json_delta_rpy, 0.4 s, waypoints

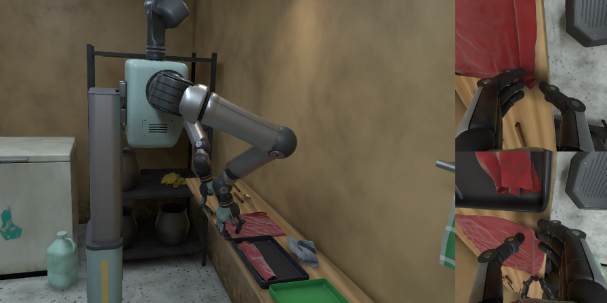R 366 7 30, 30 22 -93, -95 -1 -31, 21, tips 0 -20 145, 23 19 147, 0 19 147, -23 18 147. L 366 247 26, 31 -9 -95, -91 24 -33, 23, tips 0 23 145, 23 -18 147, 0 -19 147, -23 -19 147. Base. Camera -110 -1334 691, 30 93 -23, 95 -29 6

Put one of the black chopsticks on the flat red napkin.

{"right": {"position": {"x": -5.4, "y": -0.5, "z": 19.7}, "grip": 0.23, "thumb": {"thumb_x": 0.0, "thumb_y": -4.2, "thumb_z": 0.0}, "index": {"index_x": 0.0, "index_y": 3.5, "index_z": 0.0}, "middle": {"middle_x": 0.0, "middle_y": 3.6, "middle_z": 0.0}, "ring": {"ring_x": 0.0, "ring_y": 4.3, "ring_z": 0.0}}, "left": {"position": {"x": -6.0, "y": 3.9, "z": 19.4}, "rotation": {"roll": -0.1, "pitch": -0.1, "yaw": 0.0}, "grip": 0.24, "thumb": {"thumb_x": 0.0, "thumb_y": 2.2, "thumb_z": 0.2}, "index": {"index_x": 0.0, "index_y": -4.9, "index_z": 0.0}, "middle": {"middle_x": 0.0, "middle_y": -4.3, "middle_z": 0.0}, "ring": {"ring_x": 0.0, "ring_y": -4.9, "ring_z": 0.0}}, "base": {"forward": 0.0, "left": 0.2, "turn_left": 0.0}}
